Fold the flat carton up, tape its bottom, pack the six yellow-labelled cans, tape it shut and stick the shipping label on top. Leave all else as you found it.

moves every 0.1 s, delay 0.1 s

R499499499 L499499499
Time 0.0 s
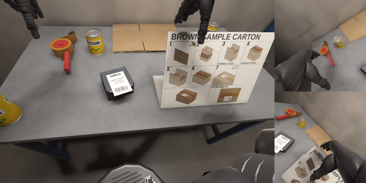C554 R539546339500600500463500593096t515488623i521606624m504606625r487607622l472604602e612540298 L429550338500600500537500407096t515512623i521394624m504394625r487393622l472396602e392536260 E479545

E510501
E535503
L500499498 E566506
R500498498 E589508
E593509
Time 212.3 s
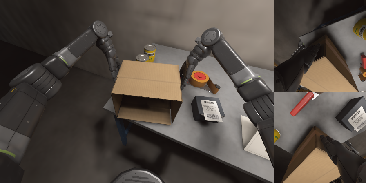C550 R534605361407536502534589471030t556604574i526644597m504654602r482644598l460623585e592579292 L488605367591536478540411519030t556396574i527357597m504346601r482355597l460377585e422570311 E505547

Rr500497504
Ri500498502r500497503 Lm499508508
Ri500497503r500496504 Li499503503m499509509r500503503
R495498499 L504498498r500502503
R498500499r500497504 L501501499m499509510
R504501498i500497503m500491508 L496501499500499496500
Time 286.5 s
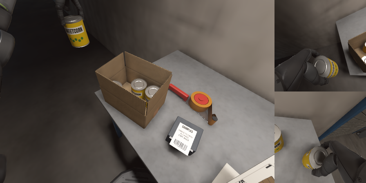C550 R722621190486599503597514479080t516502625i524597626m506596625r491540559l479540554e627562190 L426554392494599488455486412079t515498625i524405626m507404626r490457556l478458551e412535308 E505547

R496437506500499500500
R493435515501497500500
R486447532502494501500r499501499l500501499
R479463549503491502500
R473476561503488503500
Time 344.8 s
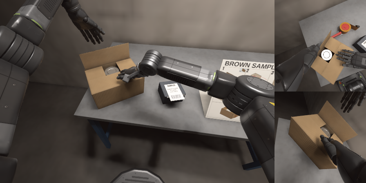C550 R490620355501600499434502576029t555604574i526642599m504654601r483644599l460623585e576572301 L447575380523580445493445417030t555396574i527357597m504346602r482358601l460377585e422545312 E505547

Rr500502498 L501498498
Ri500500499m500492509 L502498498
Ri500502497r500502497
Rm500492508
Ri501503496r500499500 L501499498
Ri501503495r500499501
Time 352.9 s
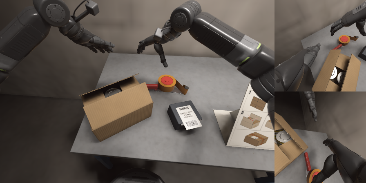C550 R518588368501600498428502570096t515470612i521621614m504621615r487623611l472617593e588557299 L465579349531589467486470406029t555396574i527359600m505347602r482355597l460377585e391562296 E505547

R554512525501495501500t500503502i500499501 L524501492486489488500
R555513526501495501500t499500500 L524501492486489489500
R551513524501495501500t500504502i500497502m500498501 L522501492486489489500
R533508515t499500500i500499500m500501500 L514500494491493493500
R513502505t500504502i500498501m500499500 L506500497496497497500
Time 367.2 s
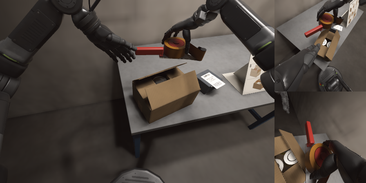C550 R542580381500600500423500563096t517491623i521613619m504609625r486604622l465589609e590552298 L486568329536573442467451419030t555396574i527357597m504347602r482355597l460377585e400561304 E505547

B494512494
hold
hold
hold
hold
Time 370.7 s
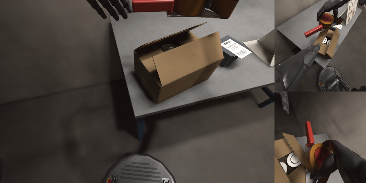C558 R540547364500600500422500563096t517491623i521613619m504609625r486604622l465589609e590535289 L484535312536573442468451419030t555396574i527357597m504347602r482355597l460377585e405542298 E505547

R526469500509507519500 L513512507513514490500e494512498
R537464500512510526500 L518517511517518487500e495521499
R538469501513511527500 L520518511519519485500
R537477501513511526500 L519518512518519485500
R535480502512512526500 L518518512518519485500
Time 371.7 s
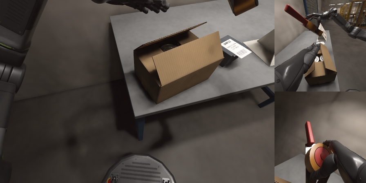C558 R568527368440566546477431569096t517491623i521613619m504609625r486604622l465589609e618558267 L500551324542583463418518446030t555396574i526357597m504347602r482355597l460377585e408567299 E505547

R532496502512516524500 L517519512518520485500
R531498502512516523500 L517519512519520485500
R530500502512516522500 L517519512519519485500
R526502501510514519500 L514516510516516487500
R517502500509510515500e510491483 L511513508513513490500
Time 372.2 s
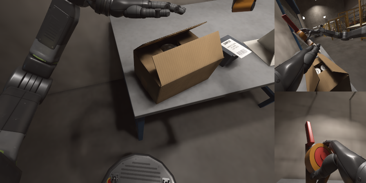C558 R584525371437530572524419554096t517491623i521613619m504609625r486604622l465589609e624568255 L509561331552581474415550485030t555396574i526357597m504347602r482355597l460377585e419580299 E505547

R514503500508510512500 L509510506511512491500
R518506501507512513500 L509511506512512491500
R523512501509514515500 L512515509514515489500
R523516502510514515500 L514515510515515489500
R515511502507509510500 L510510507510510492500
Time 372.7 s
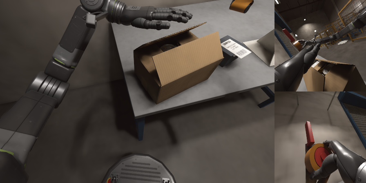C558 R595529373449505586552422535096t517491623i521613619m504609625r486604622l465589609e627565251 L515568336560577478424564516030t555396574i526357597m504347602r482355597l460377585e430584300 E505547

hold
hold
hold
hold
hold
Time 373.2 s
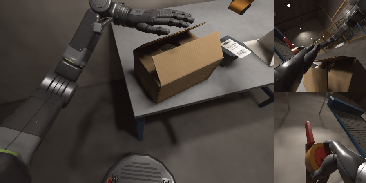C558 R598531373454498589558424529096t517491623i521613619m503609625r486604622l465589609e626566251 L517569337562575479429566524030t555396574i526357597m504347602r482355597l460377585e432584300 E505547

hold
R498498499 L498499499
hold
hold
hold
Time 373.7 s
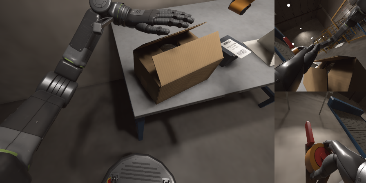C558 R597531373454498589558424529096t517491623i521613619m503609625r486604622l465589609e626566251 L517569337562575479429566524030t555396574i526357597m504347602r482355597l460377585e432584300 E505547

R498509499499500502500 L502511493
R498522499498500504500 L506523487
R498531500497500505500 L508532482
R499529500498500505500 L507530484
R499530499498500506500 L501527493501500502500
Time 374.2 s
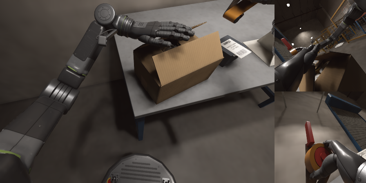C558 R597542374454498589563428531096t517491623i521613619m503609625r486604622l465589609e625570250 L520580332562575479429566524030t555396574i526357597m504347602r482355597l460377585e431592296 E505547

R498532499497500506500 L494523504502500505500t502500500e496501499
R497533499497500506500 L490520511502500506500e496494503
R497532499497499505500 L490521510502500507500t501500501
R496530497497500505500 L493520507503500508500
R495528496498500504500 L495520503504500508500t500501501
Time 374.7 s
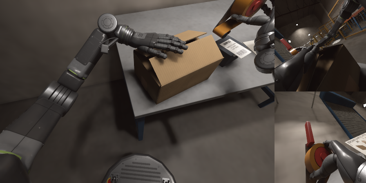C558 R597557373453498588568436535096t517491623i521613619m503609625r486604622l465589609e624575249 L517589335555581481423559525029t557396574i526357597m504347602r482355597l460377585e430591296 E505547

R493527496498500504500 L496519500504500508500t498500501
R493528497498500504500 L495521499503500509500t500501501
R493526496498500504500 L495521499503500509500
R494524496498500503500 L495519500503500508500
R496515497 L496513500503500505500
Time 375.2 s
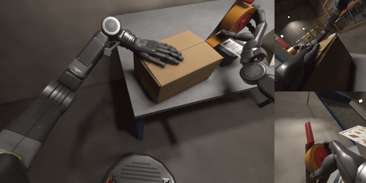C558 R594573372454498589573443537096t517491623i521613619m503609625r486604622l465589609e622582248 L514599336542589485415545528030t554396574i526356596m504346601r482354596l460377585e429590297 E505547

R497506499 Lt503501501
L498508499m501502503
Lt502501501i501502503r501502503
Lt503502501i501503503m501503504l500501501
Lt503502502i501503504m501503503r501503504
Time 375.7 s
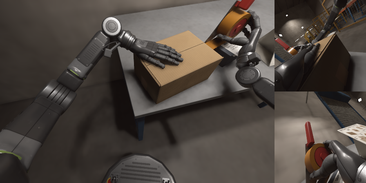C558 R594575372454499589573443537096t517491623i521613619m503609625r486604622l465589609e622583248 L514599337542590486415544528031t555395573i526355595m504344600r482353595l460377584e428590297 E505547

Li501504504
R499496499 L498508499m501503504
Lm501504505r500503504l500501501
Lt502502502i500504504
Li500504505m501505505r501504504
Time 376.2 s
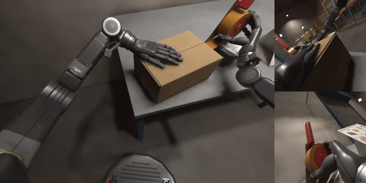C558 R594575372454499589573443537096t517491623i521613619m503609625r486604622l465589609e622583248 L514599337542590486415544528031t556396574i527356595m504345600r482354596l460377585e428590297 E505547

Ll500501501
Lt502502502r501505505
R495499497 Li500504505r500503503
R488502493 Lm501505505l500501501
R482504490 Lr500503503
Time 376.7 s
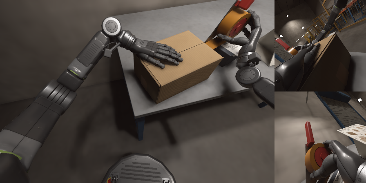C558 R593575371454499589573443537096t517491623i521613619m503609625r486604622l465589609e622583248 L514599337542589486415545528030t556396574i527356596m504346601r482355597l460377585e428590297 E505547

R482502490 Li501504504m501505506
R484500492 Li501503504m501505506l500501502
R487498493 Li501504504r501504504
R488498494 Ll500501501
Rt501522502 Lt501502502i500506505l500501501
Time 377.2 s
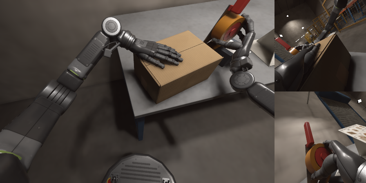C558 R586576367455499589573442536096t511492623i522613619m504610625r486606621l464592608e621584247 L514599337543589486415545528030t556396574i527356596m505346601r483355597l460378586e428590297 E505547

Rt504522502r501489502l503495502 Li500505505m500506506l500501501
R494499499499499502500t506522503l503494502 Ll499500500
Rr501488502 Lt501501502i500505506r500503504
R494498498t506522502i498483505
R493492498500499501500t507522503r500488502l502494502 Li500505505m500506506
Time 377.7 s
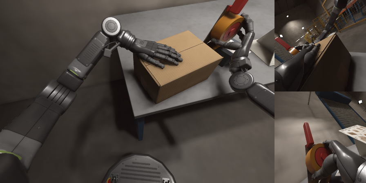C558 R586576367454498589572441536096t511491623i522613620m504610625r486606621l464592608e621584247 L514599336543589486415545528030t556396575i527357597m504347602r482355597l460378586e428590297 E505547

R492485497500499500500 Ll501500500
R491480497501499499500 Lt501501501m500506507
R492479497501500499500e503491502
R492479497501500499500 Li500505506
R492478497501500499500
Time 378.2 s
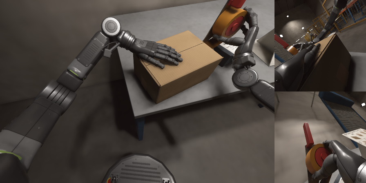C558 R585569366455498589569436534096t511491623i522612620m504610625r486606621l464591609e623581247 L514599337543589486415545528030t556396575i527357596m504346602r482355597l460377585e428591297 E505547

R491480497500499499500
R491481497501499499500 Lr501504504
R491484497501499498500 Lm501506507
R490486496502499498500
R490486496502499497500 Lm501506506
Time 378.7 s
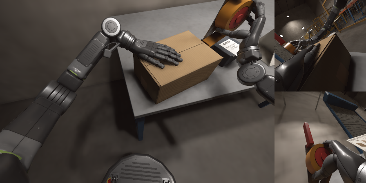C558 R583561366454498589563429531096t511491623i522612620m504610625r486606621l464591609e623579247 L514599337543589486415545528030t556396575i527356597m504346602r482355597l460377586e428591297 E505547

R490487496502500497500 Lm501505505
R490487496502500496500
R490489496502500496500 Lm500506506
R490491496502499495500t499523503 Lt501501501
R489491496503499495500r501491502l502498501 Lr501503504
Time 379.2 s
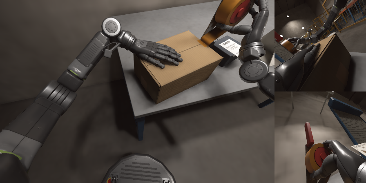C558 R580556364454498589557423528096t518490623i521612620m503609626r485604621l464588610e624578247 L514599337543589486415545528030t555396575i527356597m504346602r482355597l460377586e428591297 E505547

R488492494503500494500t496523503i500484505l502499500
R488492493504500494500t495523503r501492501 Lm501506507
R486494492504500494500m501484501r501493501
R484496492504500493500t494524502i500486504m501485501l503500500 Lt501501500r501503503
R482498491503500493500
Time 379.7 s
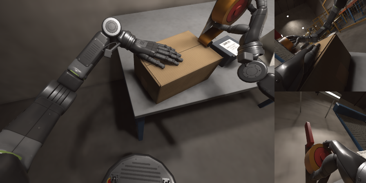C558 R573554361453498588548415523096t517489623i521611620m504608626r485602622l464587610e624578248 L514599337543589486415545528030t555396574i527356597m504346602r482355598l460377585e429591297 E505547

R481498490503500493500 Lm501506506
R479499489504500494500 Lt501501501r500503504
R479501489504500494500 Lt503501501
R485501493
R493501497 Lt501501501r500503503l499500500
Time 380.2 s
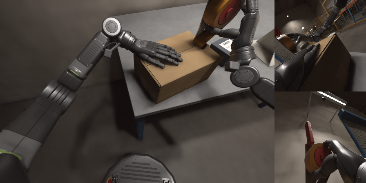C558 R565554356453497588540410518096t518491623i521612619m504609625r485603622l464588610e624579248 L514599337543589486415545528030t556396574i527356597m504346602r482355598l461377585e429590297 E505547

Lt501501501r501502502
Lr501503503
Lt501501501r501503503
R495500498500499498500 L494500502502500506500
R487500494502499496500e501498501 L486485508503501510500i500506505m501507507
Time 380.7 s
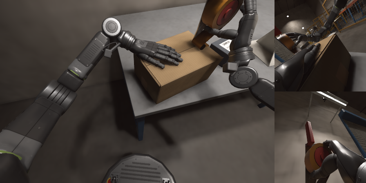C558 R564554356453497588539410518096t519492624i521613619m504609625r485604621l464588610e623580248 L514599337542590486415544528030t556396574i527356597m504346602r482355597l460377585e429590297 E505547

R482500491503500494500 L477476518505501513500
R482500491502500495500 L472477529505500512500t499499500
R484500491502500495500 L472483535504500511500i500497498m499500501r499498498
R486500492502500496500 L472488538503500510500t499499499i500495496m499495495
R485501491502500496500 L476495533503500508500t501500499i500495496m499494494
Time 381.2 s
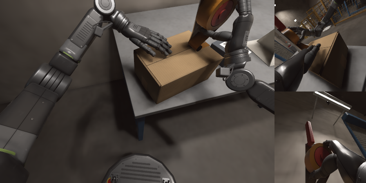C558 R557553352453497588532406514096t519492624i521613619m504609625r485604621l464589609e623580248 L502591350524597491409526531026t555396575i527359599m505351607r482356599l460377585e430574304 E505547

R482501490502500495500 L482506524503500506500t500500499r500499499
R478501488502500494500 L489515513502500505500
R475501487503499493500 L494517507501500504500
R471501486503499493500 L496514504i500499499m500501501r500500499
R467501484504500492500 Li500500499m499504505r499501501
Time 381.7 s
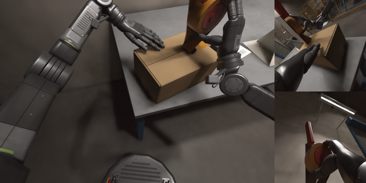C558 R547553347453497588523403509096t519492624i521613619m504610625r485604621l464589609e622582250 L496595358519598494408520532034t555396574i527353593m506342596r483352594l460377585e433570306 E505547

R464502482504500491500 L498509501501499503500m498506507r499503503
R462502481505500491500e493506510
R462502481504499490500 Li499503503m497507508r499504505
R462503481504499491500 Li499503504
R463503482504500491500 Li499504504m497507509r498504505
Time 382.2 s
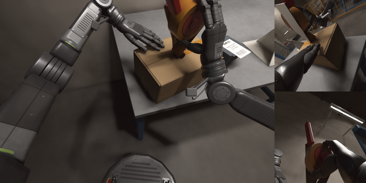C558 R531553338452498588508400502096t517492624i521613619m504610625r486605621l464589609e618585255 L496595359520598494408521533034t555396574i527353593m506342595r483352593l460377585e433570306 E505547

R462504481505500491500 Li499504504m497508509r498505506
R462504481504499491500 Li499505505m497508510r498506507
R462504480504499491500 Li499505505m497509510r499506507
R462504480504499491500 Li499504503m497509511r499507508
R463504481505500491500 Li500503503m497510511r499507508
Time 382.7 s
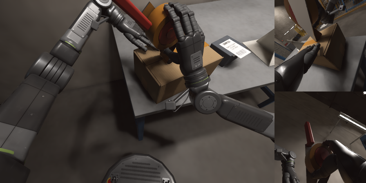C558 R515554329452498588493400494096t516492624i522613619m504610625r486605621l464590609e613589260 L497595358521598494408522533033t555396574i527355595m505343597r482353595l460377585e433570306 E505547

R463504481504500492500e482508516 Li500503502m497510511r499507508
R462505481504500492500 Li500502501m497511513
R466503483504499493500 Li500501499m497511513r499507508
R472501486503499495500 Li500500498m497513514
R478498489 Li500500498m497514514
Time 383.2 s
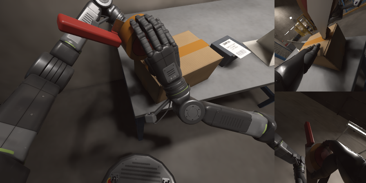C558 R497556320452498587478404485096t515492623i522613619m504610625r486605621l464590609e603593268 L497594358521598494408522533032t555396574i527355595m504344599r482354597l460377585e433570306 E505547

R481497490501500499500 Li500499497r500508508
R483498491501500499500 Li500499496m497514514
R485500491 Li501498496
R490504494 Li501498495m497515515
R495509496 Li500502502
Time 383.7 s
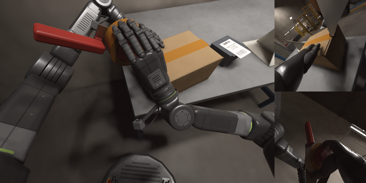C558 R489556315452498588476404484096t517492624i521613619m504610625r486604621l464589609e596596271 L497594358522597495408522534033t555396574i527353591m504344599r482355597l460377585e433570306 E505547

R501511500 Li500502504m497516516
R507508504 Li499504506m497517516
R511504506 Lm497517517
R513502507 Lm497518517
R510502506 Li500501502m497518517
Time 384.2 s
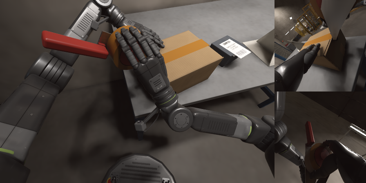C558 R492560317451498587477404485096t521492624i521613619m504609625r486603622l465588610e599597268 L497594358522597495408522534031t555396574i527355595m504345600r482355597l460377585e433570306 E505547

R507501505t489521501r501493501l502500500
Rt485520501r501494501 Li500502503m498519518
Rt483520501l502502500 Li500502502m498520518
R502499502i502483505 Li500501501
R502500502t482520500r502495501 Li500502502m498521518
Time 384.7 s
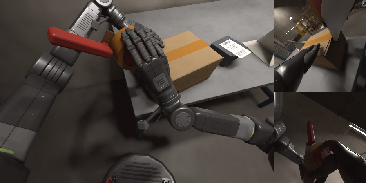C558 R493561318451498587478404485096t524493624i520613619m504609625r485602622l466588610e600597267 L497594358522597495408522533031t555396574i527355596m504345600r482355597l460377585e434570306 E505547

R500504501502500496500t481520500i503484505l501499500 Li500503503m498521518r500507507
R498510500503500494500 Lm498521518
R498515500503501494500e504497499 Lm498521518
R500517501503501495500e504498498 Li500502503m498521518r501506506
R501517502
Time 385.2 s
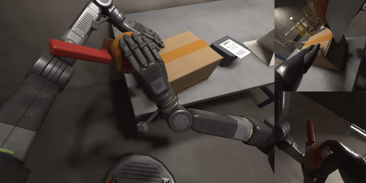C558 R492566317451498587475405484096t521493624i520613619m504609625r486603622l466588609e600598267 L497594359522597495408522533030t555396574i527356596m504346601r482356598l460377585e434570306 E505547

R502518503 Lm498521519
R504517503500500499500
R506513504499500501500 Li500501502r501505506
R510505506496501507500 Li500501501m498522519r501505505
R514497509494501512500
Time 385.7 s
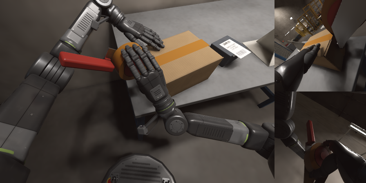C558 R493573317451498587479403486096t521493624i520613619m504610625r486603622l466588609e599601264 L497594359522597495408523533030t555396574i527356597m504346601r482356598l460377585e434570306 E505547

R516493510492501515500 Li500502502
R514493509493500514500 Lr500504505
R502493502496500509500 Li500501501
R488495494499501502500 Lm498522519r500504504
R479495489501501497500e484506508 Li500501500r500505505
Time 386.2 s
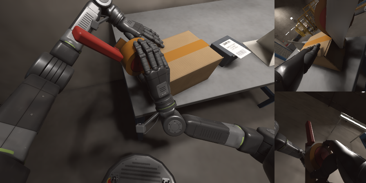C558 R495570319452497588499400497096t513493624i522613619m505610625r486605621l465590609e596605262 L497594358522597494409523533030t555396574i527357598m504346602r483356599l460377585e433570306 E505547

R477496488502500496500t494519501r501491502l502496501 Lr500505505
R484496492t497519501 Li499501499m498522518r500503503
Rt498519501i499485505m499482502 Li499500498
Rt498519501l501496501 Li500499497r500502502
R500499500 Li500499496
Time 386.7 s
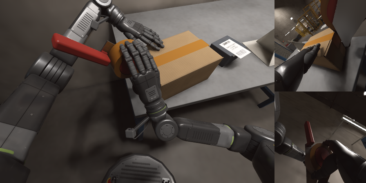C558 R489570316452498588496400495096t514493624i522613619m505610625r486605621l465590609e591606264 L497594358523597494409523533029t555396574i527357598m504347602r483356599l460377585e433570306 E505547

Rt497519501 Li500498495r500502502
Li500498495r500502502
Li500499498
R500500500 Li500500501m498523520
Li500500502m498524520
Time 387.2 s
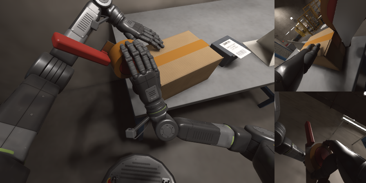C558 R489570316452498588496400495096t515493624i521613619m504610625r485605621l465589609e591606264 L497594358522597494408523533031t555396574i527355593m505346601r483355598l460377585e433570306 E505547

Li500501503
Li500502503
Lm498525521r499502503
hold
R499492500 L497498501
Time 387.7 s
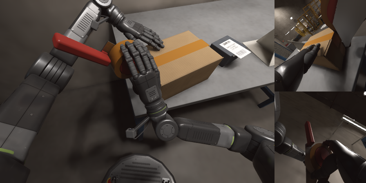C558 R489570316452498588496400495096t515493624i521613619m504610625r485605621l465589609e591606264 L497594359522597494408523533031t555396574i527356596m505346601r483355598l460377585e433570306 E505547

R499479500 L497476501m497526521r499504504
R499467499 L496454500500497506500r500505504e498471506
R500463498 L494442496500495504500m498516512r500499498e493469505
R500466497 L489444492501491501500m501491494r500496496
R500470497 L483455488502486498500m502479484r500496496
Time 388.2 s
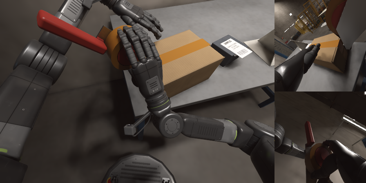C558 R489558315452498588496400495096t516493624i521613619m504610625r485605621l465589609e590604266 L495576357518598495406519529018t555396574i527357597m502370621r482358601l460377585e432562306 E505547

R499477498 L477470486502481496500m502479483
R499485499 L475483485502480496500m501488488
R500489500 L475490485501479495500
R501491499e500493505 L477493485501480495500
R501490499 L476494485502479495500m501501500
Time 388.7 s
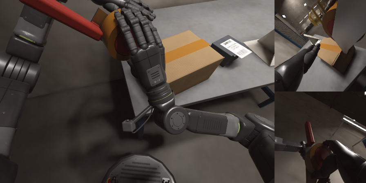C558 R489549315452498588496400495096t516493624i521613619m504610625r485605621l465589609e589600272 L483565351525597506403525495028t555396574i527357597m504350606r482356598l460377585e410567299 E505547

R500490498 L476495484502479496500m501501500
R500491499 L476495484502479495500m500496495
R501491499 L476495485501480495500
R501491499 L476494485501480495500
R501490499 L477494485502480496500
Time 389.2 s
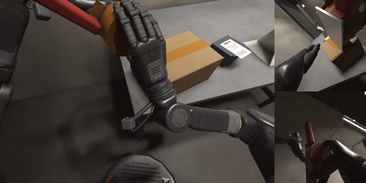C558 R489546315452498588495400495096t516493624i521613619m504610625r485605621l465589609e589598274 L471563345528594519413533463028t555396574i527357597m504350606r482356598l460377585e392572287 E505547

R501490499 L478494485502480496500
R501490499 L478495485502480496500e471496471
R501490499 L477495485501479496500m500501500
R501490499 L477494485502479496500m500497496
R501491499 L477494485502479495500
